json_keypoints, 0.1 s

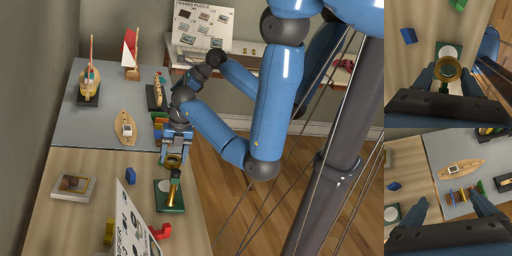R 514 -43 228, 51 23 -83, 58 -80 14, 94. L 342 169 135, 0 0 -100, -74 -67 0, 59. Base. Camera -249 1132 895, 43 -76 -49, -81 -56 17
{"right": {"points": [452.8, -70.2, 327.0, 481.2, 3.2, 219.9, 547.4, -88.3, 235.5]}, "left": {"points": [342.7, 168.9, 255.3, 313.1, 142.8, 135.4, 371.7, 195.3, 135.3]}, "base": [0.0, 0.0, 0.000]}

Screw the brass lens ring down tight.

{"right": {"points": [452.8, -70.2, 326.9, 481.2, 3.2, 219.9, 547.5, -88.3, 235.5]}, "left": {"points": [342.5, 168.7, 255.2, 308.8, 161.0, 135.2, 375.6, 176.9, 135.1]}, "base": [0.1, -0.1, 0.000]}
